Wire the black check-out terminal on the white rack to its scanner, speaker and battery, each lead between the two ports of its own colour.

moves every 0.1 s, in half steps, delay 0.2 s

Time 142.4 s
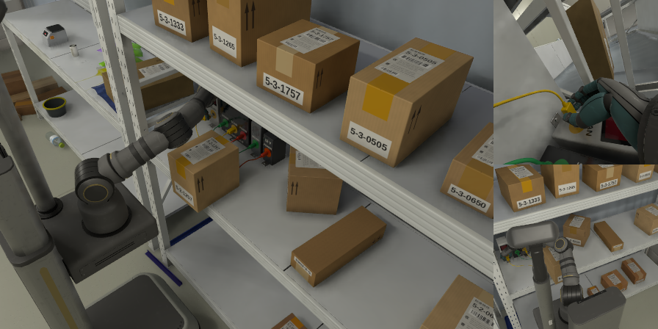C541 R460741602524594522435499576014t513525604i520551606m505552605e449683498

R509500506
hold
Rt501515495m500494498
Rt501517494i498490497m500493497
Rt501519493m499492497
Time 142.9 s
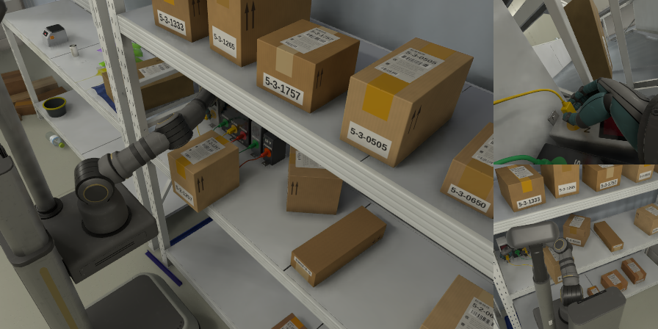C541 R461741603524594523436498577014t514525604i520551606m506552605e449684499

Rt501520493i498489496
R504498501t501523491i497486495m499490496
R510500503500494500500t503533483i496480491m499484491
R514500502500488500500t504536480i496479490m499482490
R519502505t504536480i498478490
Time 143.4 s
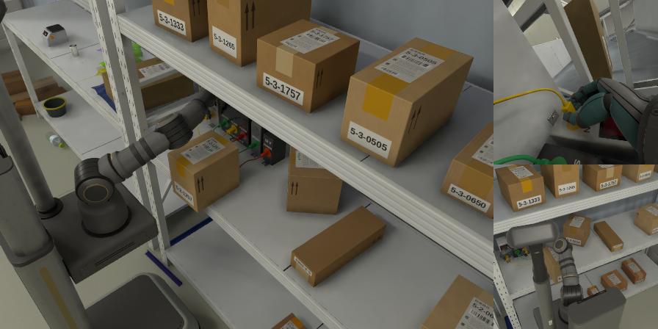C541 R461741603524594523435498576013t514526604i518552606m506552605e449684500

R521502506501494498500
R519502505m501481490
R523500506
R527502507
R527502509t501534481i497476489
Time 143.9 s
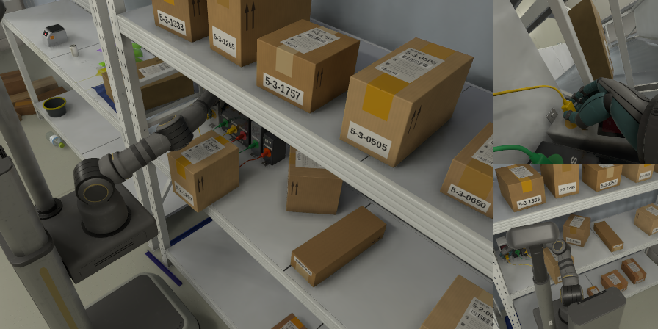C541 R462741604522594524431498572012t515527604i519552606m504552605e449687502

Rt502534481i497477490m499481490
hold
R520502503
hold
hold
R515502500
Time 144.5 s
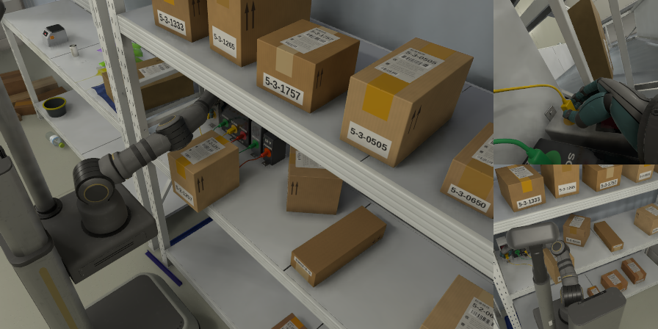C541 R464741605522594524430498572012t517528603i519553606m507552605e449689503

R509502498
R503500497
R500500494
R499500496
hold
R501500496
